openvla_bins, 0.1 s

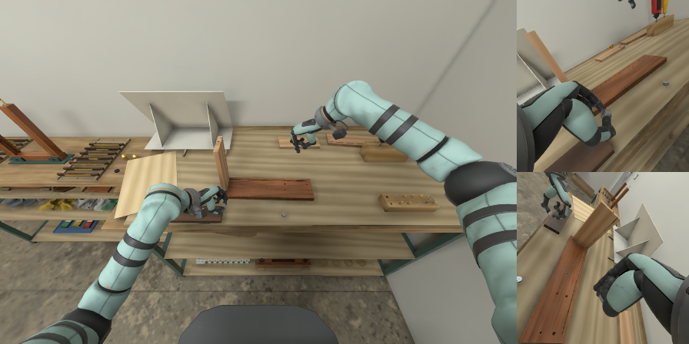R 130 -70 575, 2 70 71, -91 -28 30, 0, tips 17 37 67, 14 40 104, 5 37 62. L -107 110 573, 44 65 62, -24 75 -61, 4, tips 14 -27 90, 15 -48 92, 5 -38 53. Base. Head 0 42. Camera 585, 0 -69 -72

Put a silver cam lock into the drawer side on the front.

128 128 128 128 128 128 0 128 128 128 128 128 128 128 128 128 122 125 133 124 137 116 0 128 128 128 128 128 128 128 128 128 128 128 128 128 128
